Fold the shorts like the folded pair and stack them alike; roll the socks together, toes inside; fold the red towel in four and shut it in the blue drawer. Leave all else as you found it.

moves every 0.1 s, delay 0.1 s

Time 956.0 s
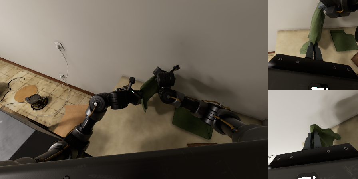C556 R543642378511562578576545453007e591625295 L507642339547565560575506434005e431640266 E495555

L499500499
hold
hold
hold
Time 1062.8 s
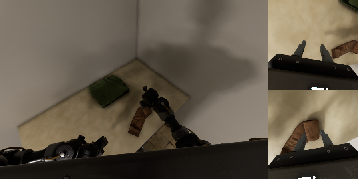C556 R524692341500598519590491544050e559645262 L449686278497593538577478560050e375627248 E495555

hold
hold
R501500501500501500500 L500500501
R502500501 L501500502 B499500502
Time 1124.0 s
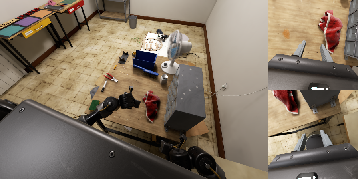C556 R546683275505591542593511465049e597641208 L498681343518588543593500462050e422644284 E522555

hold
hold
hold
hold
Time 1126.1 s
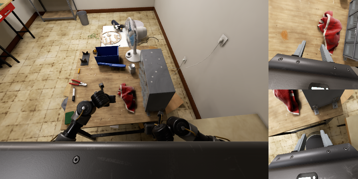C559 R521684294490590541599508507049e594639256 L455682341505589546600495500050e417645251 E500558

R477514523500492496500 L499513532498501490500
R476515524500492495500 L499513534498500490500
R474517524501491495500 L499513535498500489500e514493533
R474517526501490495497 L499514537498500488500
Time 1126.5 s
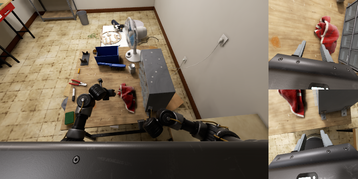C559 R513690302491591541599503517049e587637269 L455687352516589543598482499050e427645256 E500558

R475517528501490495500 L498514537498500488500
R475516525500491496500e472481536 L499513535498501489500
R477513523501492496500 L500511532498501490500
R479512520501492496500 L499510529498500491500
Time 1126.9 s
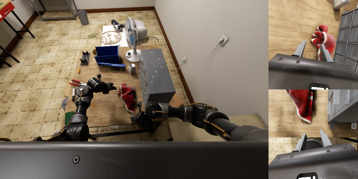C559 R503697313492591541595495530046e577628290 L455693367532586539594466499050e430639272 E500558

R481511519501493497500 L499510526499500492500
R484509517501494497500 L499509523499500493500
R490506510500496498500 L499505514499500495500
L499501505
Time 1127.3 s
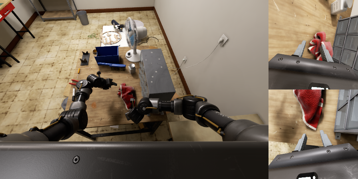C559 R495702322493591542591489539046e567623297 L455697379542582537589454500050e427631287 E500558

hold
hold
hold
hold
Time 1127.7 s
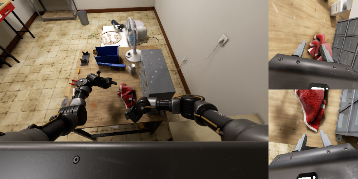C559 R494702322493591541591489541046e565623298 L455697380544582537588453500050e427630290 E500558

R500501502500498498500 L501500499498498497500
R500502502499495496500 L503500498497496494497
R499503502499494494500 L505499497496495492500
R499503502499494494500 L505499497495495491500
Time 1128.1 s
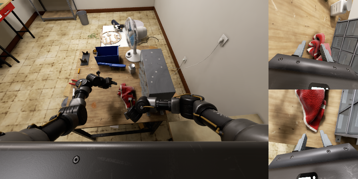C559 R494703323494591541589487544046e565623298 L455697379546581537586449504048e427630290 E500558

R500503502499493494500 L505499498495494490500
R500504503499492493500 L505500497495493490500
R500504503499492492500e485494505 L506499497494493490500
R500504503499491492497 L506499497494493489497
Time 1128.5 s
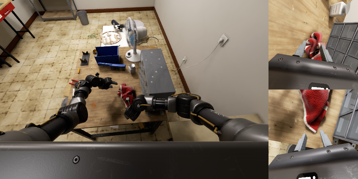C559 R494705324499592539582478554046e558621299 L458697378555576535576438516047e427628291 E500558

R500504503498491492500 L506498497493492488500
R500505504498491491500 L506499496493492487500
R499504504499491491500 L506499497493492487500
R500504504499490491500 L506499497494492487500
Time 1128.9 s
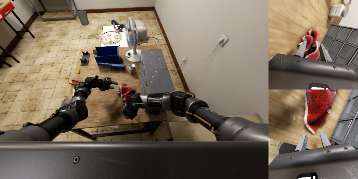C559 R494706325504593537572472563043e553620301 L460697377562570535564429529044e427627293 E500558

R500504504499491492500 L506498497494492488500
R500504503499491492500 L505498497494492488497
R500504503498492493500 L505498497494493489500
R500503504498492493500 L505499497494494490500
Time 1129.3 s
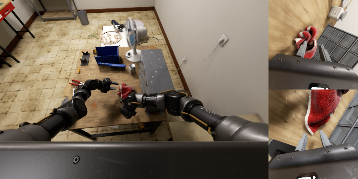C559 R494708327511592537559465573043e547618301 L462696376570561536546422542041e426626294 E500558

R500503503499493493500 L504499498495494491500
R499503502499493494500 L504499499495494491500
R500503502499494494500 L503499498496494491500
R500502503500495495500 L503498498496495492500
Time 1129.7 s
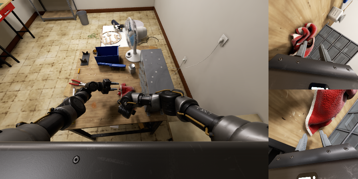C559 R494710328516592536547461579043e541616301 L464696375575554538531421552041e424625296 E500558

R500501501500497497500
L501499500499499498500
hold
hold
